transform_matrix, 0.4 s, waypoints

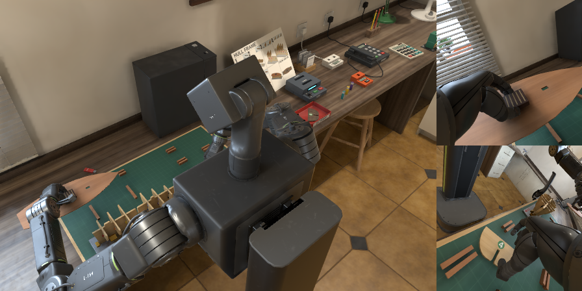R 492 -269 50, 0 -1 -100, -33 94 -1, 36, tips 12 7 96, 13 73 97, 5 36 62, -8 34 53, -18 33 50. L 620 289 173, 26 -42 -87, -96 1 -29, 28, tips 12 -19 104, 18 -60 105, 6 -60 105, -8 -36 47, -18 -35 42. Base. Camera -317 370 1135, 57 -46 -68, -63 -78 0
right matrix: -0.944 -0.330 0.004 0.492 -0.330 0.944 -0.012 -0.269 0.000 -0.013 -1.000 0.050; gripper: 0.036; thumb: 0.012 0.007 0.096; index: 0.013 0.073 0.097; middle: 0.005 0.036 0.062; ring: -0.008 0.034 0.053; little: -0.018 0.033 0.050
left matrix: -0.131 -0.956 0.261 0.620 -0.910 0.011 -0.415 0.289 0.394 -0.292 -0.871 0.173; gripper: 0.028; thumb: 0.012 -0.019 0.104; index: 0.018 -0.060 0.105; middle: 0.006 -0.060 0.105; ring: -0.008 -0.036 0.047; little: -0.018 -0.035 0.042
base: 0.000 0.000 0.000

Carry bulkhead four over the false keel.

right matrix: -0.944 -0.329 0.005 0.491 -0.329 0.944 -0.012 -0.269 0.000 -0.013 -1.000 0.045; gripper: 0.033; thumb: 0.012 0.008 0.093; index: 0.013 0.071 0.093; ring: -0.008 0.033 0.055
left matrix: -0.131 -0.956 0.262 0.620 -0.910 0.011 -0.415 0.289 0.394 -0.292 -0.871 0.173; gripper: 0.014; thumb: 0.015 -0.045 0.095; index: 0.017 -0.046 0.101; middle: 0.005 -0.049 0.101; ring: -0.009 -0.036 0.047; little: -0.018 -0.034 0.043
